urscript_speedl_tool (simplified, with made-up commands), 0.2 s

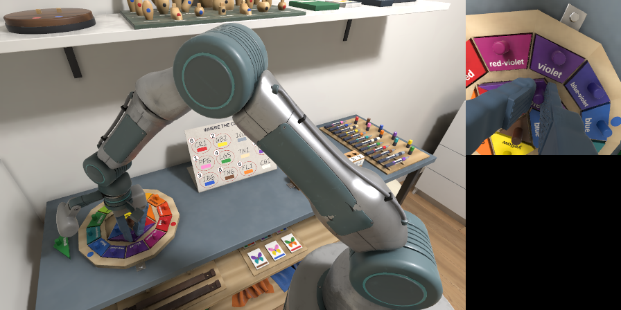R -284 613 451, -2 100 -2, -81 -3 -58, 11. Base. Camera 1467, 0 59 80, 100 -1 0

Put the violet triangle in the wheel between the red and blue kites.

speedl(in_tool([-0.001, 0.000, 0.026, 0.00, 0.00, 0.00]), a=5)
rq_move(232)
set_base([0.000, 0.000, 0.00])
